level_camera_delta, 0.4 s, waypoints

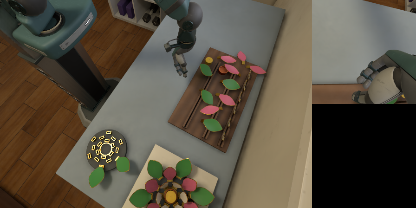R 89 563 376, 24 79 -56, -28 61 74, 18, tips 15 30 125, 22 63 126, 4 63 125. Base. Camera 710, -4 92 39, 100 4 0

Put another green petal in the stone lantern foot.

R559528600499435503501t500500500i500500500m500500500 B500500500
